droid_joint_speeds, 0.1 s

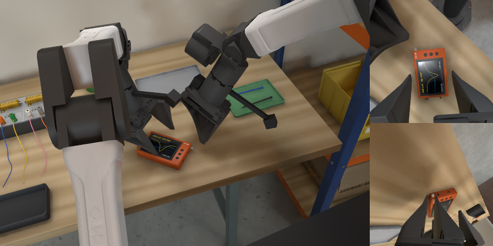R joints 34 46 80 30 67 2, 433 33 40, 9 53 -84, -62 69 37, 13. L joints 14 57 56 75 77 55, 462 124 57, -18 -18 -97, -66 75 -1, 75. Camera -41 220 621, 67 -20 -72, -37 -92 -9

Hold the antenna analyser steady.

[0.00, 0.00, 0.10, -0.18, 0.02, 0.02, 0.83, 0.00, 0.08, -0.04, 0.00, 0.00, 0.05, 0.00]
